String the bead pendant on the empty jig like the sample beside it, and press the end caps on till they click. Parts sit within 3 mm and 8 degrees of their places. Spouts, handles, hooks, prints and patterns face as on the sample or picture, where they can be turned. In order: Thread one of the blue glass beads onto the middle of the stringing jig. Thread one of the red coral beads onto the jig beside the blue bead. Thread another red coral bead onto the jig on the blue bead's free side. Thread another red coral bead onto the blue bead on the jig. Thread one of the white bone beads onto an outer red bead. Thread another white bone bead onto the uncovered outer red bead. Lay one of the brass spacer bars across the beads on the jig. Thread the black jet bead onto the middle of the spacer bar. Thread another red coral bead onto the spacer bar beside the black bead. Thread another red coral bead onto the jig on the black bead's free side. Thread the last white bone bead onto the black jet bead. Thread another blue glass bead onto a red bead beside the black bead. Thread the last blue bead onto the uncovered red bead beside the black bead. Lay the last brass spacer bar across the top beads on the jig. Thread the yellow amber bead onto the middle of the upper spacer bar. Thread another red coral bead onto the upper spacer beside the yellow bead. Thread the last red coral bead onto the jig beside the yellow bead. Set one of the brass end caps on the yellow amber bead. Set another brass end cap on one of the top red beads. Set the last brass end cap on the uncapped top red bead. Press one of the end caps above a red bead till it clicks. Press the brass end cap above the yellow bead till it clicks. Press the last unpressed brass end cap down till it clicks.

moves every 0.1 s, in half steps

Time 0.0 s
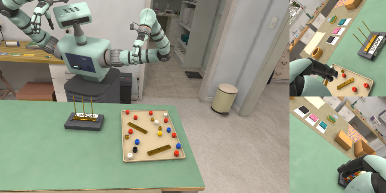C532 R387552458500600500476500403081t513490603i518589604m503590605e325537496 L495575450500600500524500597081t513510603i518411604m503410605e535585509

R498498504 L498496504
R497492505e501492507 L498490504
R498478508e500470524 L499478506e501480507
R500462509497500501500e501450536 L499464511497500501500e503462517
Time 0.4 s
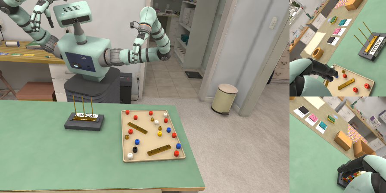C532 R387549459500600500476500403081t513490603i518589604m503590605e325534499 L495572450500600500524500597081t513510603i518411604m503410605e535583509

R501452512e503440537 L499452511e505448518
R500446509498500499500e506436536 L498446508e501442512
R496446503e505440531 L498446504e501442507
R496452500e506446525 L498450499e502446505
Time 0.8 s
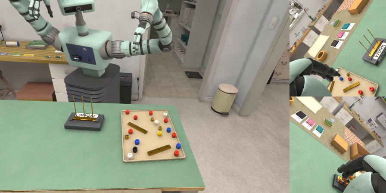C532 R387537460500600499476499403081t513490603i518589604m503590605e326520508 L495560452499600499524501597081t513510603i518411604m503410605e536570512

R496458498e506450520 L496454498e501450507
R498460499e506454516 L497458501e503454508
R499460502e505454513 L498460504e503454508
R498458504e506452514 L498458504e503452508
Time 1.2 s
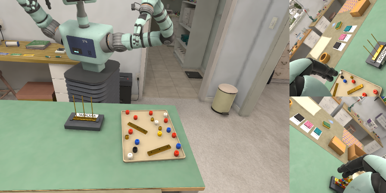C532 R387528460500600499476499403081t513490603i518589604m503590605e327509513 L495552451499600499524501597081t513510603i518411604m503410605e536559514

R497458501e506454514 L497456501e501452507
R496462498e506456512 L497460501e502454505
R496462498e506454514 L498460499e501454503
R496464498501500498500e505456512 L498462499501500498500e501456503
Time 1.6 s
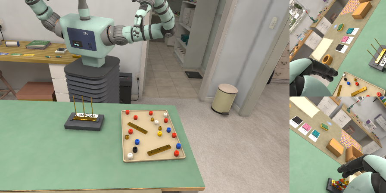C532 R387520459500600499476499403081t513490603i518589604m503590605e329498516 L495543451500600500524500597081t513510603i518411604m503410605e536549515

R496476498e503462508 L498474499e502462505
R496488498500500500500e503478504 L496486500e502482501
Re503494499 L497496501
hold
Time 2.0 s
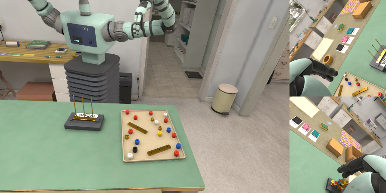C532 R387518458500600500476500403081t513490603i518589604m503590605e329493517 L495541450500600500524500597081t513510603i518411604m503410605e537544516

R499496502 L497494501
hold
hold
B498502494
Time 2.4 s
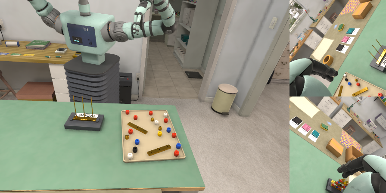C532 R387518458500600500476500403081t513490603i518589604m503590605e329493517 L495541450500600500524500597081t513510603i518411604m503410605e537544515

B494506480
B490510464
B487514450
B484518440
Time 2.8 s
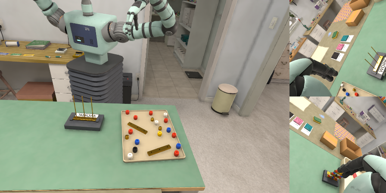C532 R381518465500600500464500407081t513490603i518589604m503590605e330493529 L487541443500600500536500593081t513510603i518411604m503410605e537544506

B482519435
B483518436
B485517443
B487514454
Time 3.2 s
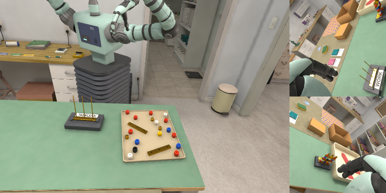C532 R374518477500600500448500415081t513490603i518589604m503590605e336493549 L475541436500600500552500585081t513510603i518411604m503410605e535544487

B491509468
B496504484
hold
hold
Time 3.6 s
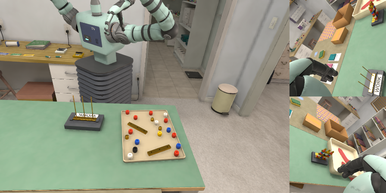C532 R372518480500600500444500417081t513490603i518589604m503590605e339493556 L471541434500600500556500583081t513510603i518411604m503410605e533544481

hold
hold
hold
hold
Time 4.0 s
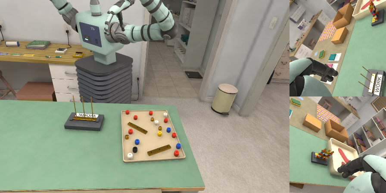C532 R373518480500600500444500417081t513490603i518589604m503590605e339493555 L471541434500600500556500583081t513510603i518411604m503410605e533544482

R498498504 Li499500500m500511500
Li497500500m500533492
Li496500500m501548473
Li496500500m502540461
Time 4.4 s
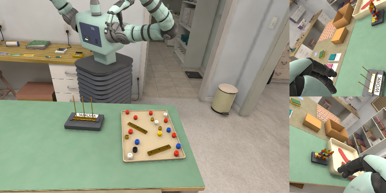C532 R372518480500600500444500417081t513490603i518589604m503590605e339493555 L471541434500600500556500583067t513510603i515411604m504451590e533544481

Lm502521465
hold
Lm500501493
hold
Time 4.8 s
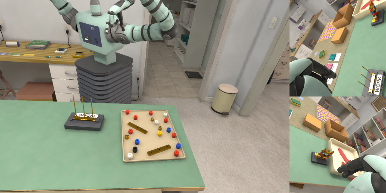C532 R373518480500600500444500417081t513490603i518589604m503590605e339493555 L471541434500600500556500583061t513511603i513412604m505463563e533544482

L502498500500498500500t500496501i500505501
L511500489498492504500t500490501i500510501
L522504478497484508500t500489501i500512501
L536514467497476510500t500487500i500509499
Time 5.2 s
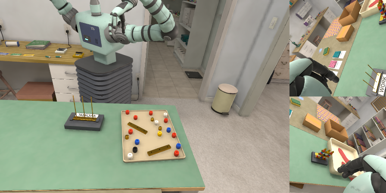C532 R372518480500600500444500417081t513490603i518589604m503590605e339493555 L475542430496600499548503587045t513501605i513424606m505463563e534546482

L540524462495470512500t500488500i500508499
L538528466495468514500t500488500i500510500
L531530471494468516500t500487500i500512500
L527532477495468514500t500495500i500505500
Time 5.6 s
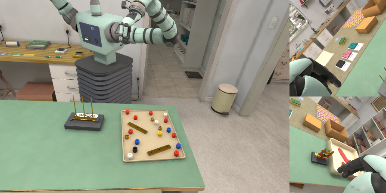C532 R372518480500600500444500417081t513490603i518589604m503590605e339493555 L482550422486599493525510596025t513486605i513436606m505463563e538553486

L522532482495468514500t500502500
L520530484495468514500t500499500i500503500
L518528486495466514500t500497500
L515528488495466514500
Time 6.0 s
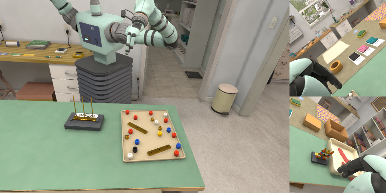C532 R372518480500600500444500417081t513490603i518589604m503590605e339493555 L487557418478597485499515599022t513485605i513438605m505463563e540559490

L515530489495468514500t500496499i500504499
L515528489495468514500t501486497i501515496m500500498
L513528491494468516500t500499500i500501500m500501500
L513528493494468516500t499501501i499496501
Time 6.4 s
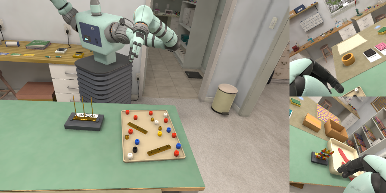C532 R372518480500600500444500417081t513490603i518589604m503590605e339493555 L490564414472593475473517595011t513478604i513446604m505464562e542563493

L511528493495468514500t499505501i499492502m500500501
L511530493495468514500
L511530493495468514500
L511530493497468514500
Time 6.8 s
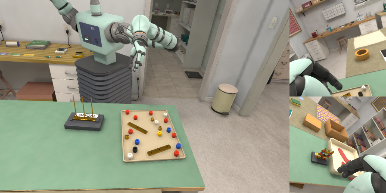C532 R372518480500600500444500417081t513490603i518589604m503590605e339493555 L492572412470589465449516584018t513482604i513440605m505463563e543565496

L509532493497466514500
L509534493495466514500
L511536493495468514500
L511540495495468514500
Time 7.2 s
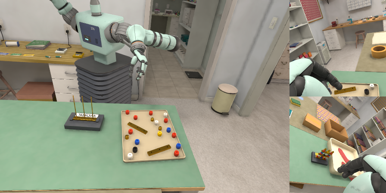C532 R372518480500600500444500417081t513490603i518589604m503590605e339493555 L495580409471584454428512568018t513482604i513440605m505463563e543564495

L509542495495468514500
L509548493496468516500
L509552491496468516500
L509558493495468514500
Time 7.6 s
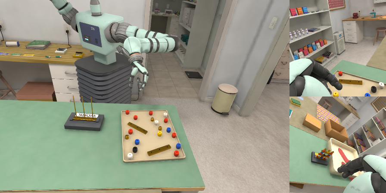C532 R372518480500600500444500417081t513490603i518589604m503590605e339493555 L497592406474579445412505548018t513482604i513440605m505463563e542563493

L509558495495470512500
L508542497497478510500e494530483
L504526498499486506500e495566493
L500512500e493548493
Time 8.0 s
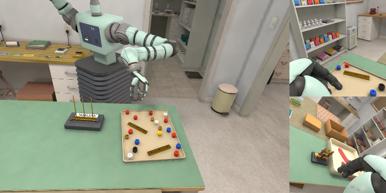C532 R372518480500600500444500417081t513490603i518589604m503590605e339493555 L498601405478577440406500534018t513482604i513440605m505463563e540570490

hold
hold
hold
hold
hold
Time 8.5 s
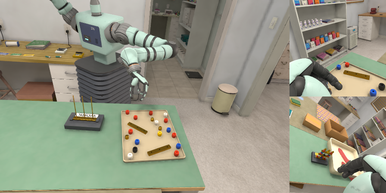C532 R372518480500600500444500417081t513490603i518589604m503590605e339493555 L498601405478577440406500534018t513482604i513440605m505463563e540572490

L498494504
L497492506
hold
hold
hold
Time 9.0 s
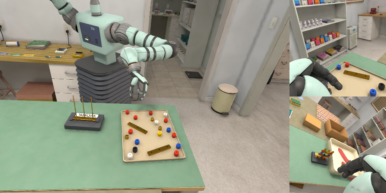C532 R372518480500600500444500417081t513490603i518589604m503590605e339493555 L498601405478577440406500534018t513482604i513440605m505463563e540571490

L505504492e496518498
L508516481498498500500e491540493
L514532463e483558488
L519544448500496500500e474572483
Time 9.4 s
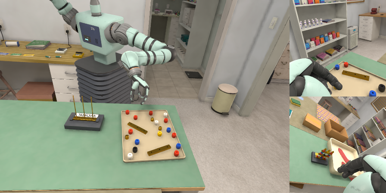C532 R372518480500600500444500417081t513490603i518589604m503590605e339493555 L500605400479576439406500533018t513482604i513440605m505463563e538579488

L520550442500494502500e462584480
L518554440500494500500e450590477
L514556441498496500500e450572475
L508552444498496500500e461540472
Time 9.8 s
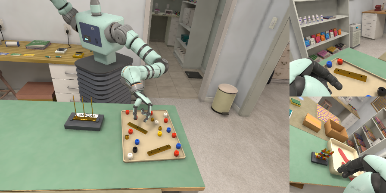C532 R372518479500600500444500417081t513490603i518589604m503590605e339493555 L504618386481577439405499530018t513482604i513440605m505463563e528596483

L504538458
L502522476
L501508492
L502500500
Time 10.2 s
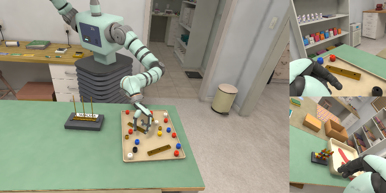C532 R372518479500600500444500417081t513490603i518589604m503590605e339493556 L504624379482577438404500529018t513482604i513440605m505463563e524599479

hold
hold
L497500494
L493506485
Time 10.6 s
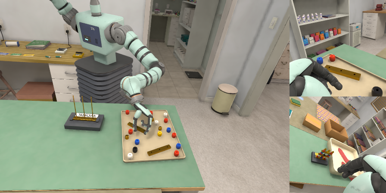C532 R372518480500600500444500417081t513490603i518589604m503590605e339493555 L504625379481576438404500529018t513482604i513440605m505463563e524599479

L492516479
L491520475
L492522479
L493522487t500498500i500503500
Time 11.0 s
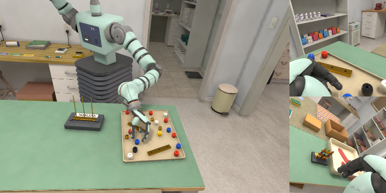C532 R372518479500600500444500417081t513490603i518589604m503590605e339493555 L503630373481577438404500529018t513482604i513440605m505463563e519601475

L496512496t500496500i500506500
L500502500t500496500
Lt500496500i500506500
L500498504t500497500i500506500
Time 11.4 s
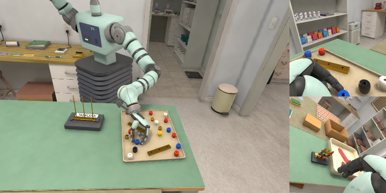C532 R372518480500600500444500417081t513490603i518589604m503590605e339493556 L502632372481576438404500529011t513478604i513445606m505463563e518601474

Lt500497500i501506500
Lt500501500i500502499
Lt500496499i501505498m500500499
L500494502t501492498i501507497m500500497
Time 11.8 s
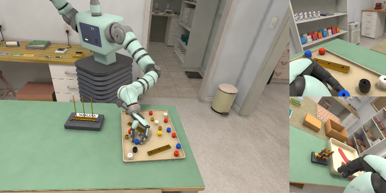C532 R372518480500600500444500417081t513490603i518589604m503590605e339493555 L502633372481576438404500529010t513478604i513449605m505463562e518602474

L500490502
L500476502m500500497
L497462506m500500497e505486494
L492454515500498500500e506486499
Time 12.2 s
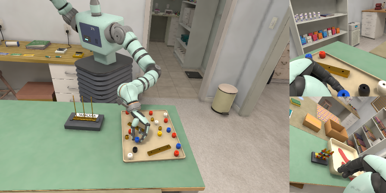C532 R372518480500600500444500417081t513490603i518589604m503590605e339493556 L502629372481576438404500529008t513477604i513449605m505463559e519600474

L483448528500496500500m500500497e506494503
L463442544500494500500e487522505
L444442555500492500500e453560503
L432442557500490500500m500500498e416584499
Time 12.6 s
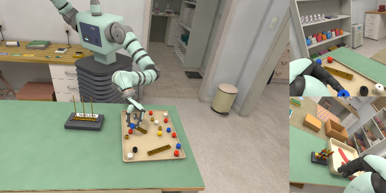C532 R373518480500600500444500417081t513490603i518589604m503590605e339493556 L495617381484576437403500524008t513477604i513449605m505463556e516605475

L424446559500488500500e380590492
L420450556500486500500e352580489
L418454556500486498500i501506499m500499498e336562491
L414456554500486498500e332538495
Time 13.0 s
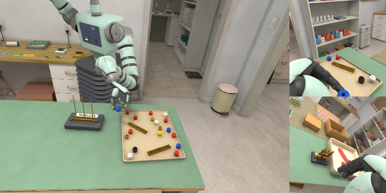C532 R372518479500600500444500417081t513490603i518589604m503590605e339493555 L478606393490576436401500516008t513477604i513449605m505463554e486622474

L412456551500484500500e335516499
L409458547500484500500e347498504
L407460543500488498500e366486508
L404462534500490498500e382476510
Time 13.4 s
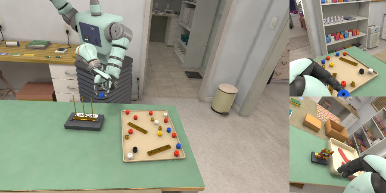C532 R372518480500600500444500417081t513490603i518589604m503590605e339493555 L459598403496576435400500505009t513476604i513449606m505462553e453623475

L407466523500492500500e398470510
L427478507500494500500e427472507
L452488495500496500500e455478503
L478494496
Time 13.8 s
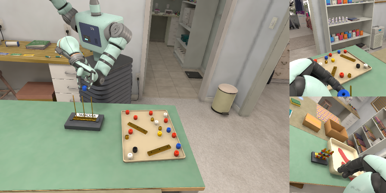C532 R372518480500600500444500417081t513490603i518589604m503590605e339493555 L443593404500576435400500500009t513476604i513449606m505462553e437618477

hold
L502496502
hold
hold
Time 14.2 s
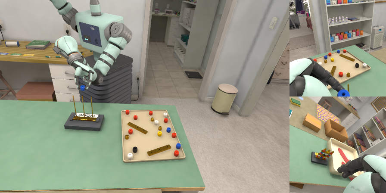C532 R372518480500600500444500417081t513490603i518589604m503590605e339493555 L442593404500576435400500500009t513476604i513449606m505462553e436617477

hold
L502498502
hold
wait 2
L501498494
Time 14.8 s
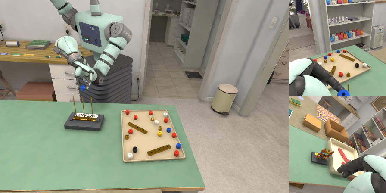C532 R372518480500600500444500417081t513490603i518589604m503590605e339493555 L443593404500576435400500500009t513476604i513449606m505462553e436617477

L502498484
L502498480
L502500478
L502500482
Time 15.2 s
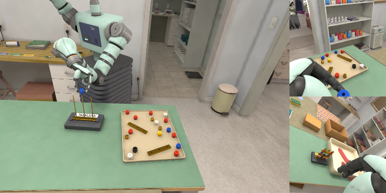C532 R372518480500600500444500417081t513490603i518589604m503590605e339493555 L443594399500576436400500500009t513476604i513449606m505462553e437616474

L499502490
L500504498
L500506502
L500510502
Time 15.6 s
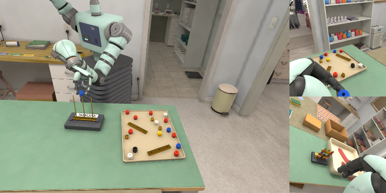C532 R372518480500600500444500417081t513490603i518589604m503590605e339493555 L443596398500576435400500500009t513476604i513449606m505462553e438616474

L500510502
L500506502
hold
hold
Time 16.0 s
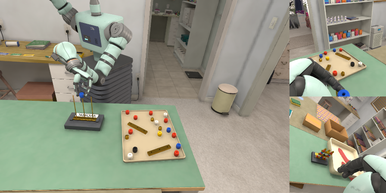C532 R372518480500600500444500417081t513490603i518589604m503590605e339493555 L443598398500576435400500500009t513476604i513449606m505462553e439617475

hold
L502510502
L502528502
L500550502
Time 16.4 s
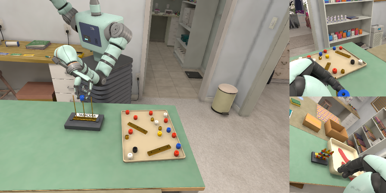C532 R372518480500600500444500417081t513490603i518589604m503590605e339493555 L443602398500576435400500500009t513476604i513449606m505462553e440619476

L500570502e530530523
L500578502e536532524
L502578502e532528525
L502564502e522520520
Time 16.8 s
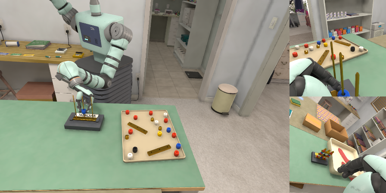C532 R372518480500600500444500417081t513490603i518589604m503590605e339493555 L443620398500576435400500500009t513476604i513449606m505462553e447626482

L500544504t500495499i500505498e517512514
L500524504t500498500i500502500
L500508502t500501500i500499500
Lt500501500i500499500
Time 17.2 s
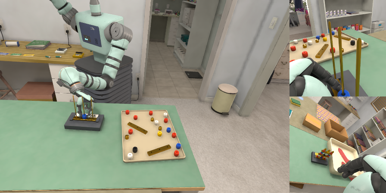C532 R372518480500600500444500417081t513490603i518589604m503590605e339493555 L443625398500576435400500500010t513477604i513448606m505462553e449628484

Lt500502500i500498500
Lt500502500i500497500
Lt500503500i500497500
Lt500502500i500495500m500500502
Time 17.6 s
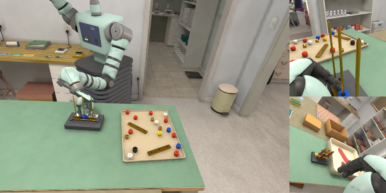C532 R372518480500600500444500417081t513490603i518589604m503590605e339493555 L443625398500576435400500500014t513480604i513445606m505462553e449628484

Lt500501500m500501505
L502496504t500499500i500498500m500500505
L501488512m500500505
L500478522t500502500i500498499m500501504
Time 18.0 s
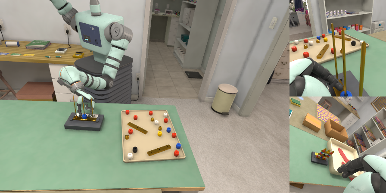C532 R372518480500600500444500417081t513490603i518589604m503590605e339493555 L443624399500576435400500500015t513480604i513442606m505462559e449628485

L501470532
L508466535m500501503
L531468529
L558474520500498500500
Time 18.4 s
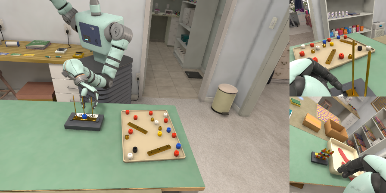C532 R372518480500600500444500417081t513490603i518589604m503590605e339493555 L448618406499576435400500500018t513482604i513440605m505464562e448629488

L582484506e545510495
L593494495500498500500e557510490
L596502488500496500500e561508490
L594506484e564504488
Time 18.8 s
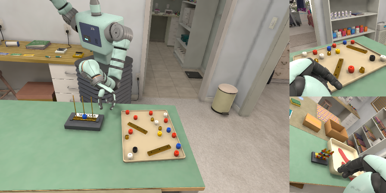C532 R372518480500600500444500417081t513490603i518589604m503590605e339493555 L468617404500576436400499498018t513482604i513440605m505464562e459631487

L593508479500498498500e565502491
L591512477500498498500e565498491
L587516473e565496493
L579520472500498500500e561492492
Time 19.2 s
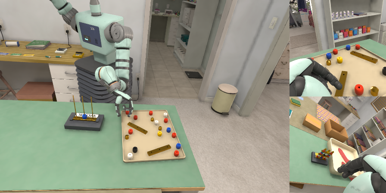C532 R372518480500600500444500417081t513490603i518589604m503590605e339493555 L488621397502577436400500497018t513482604i513440605m505464562e474631485

L557518476e547492495
L532512483e528494497
L513506493
hold
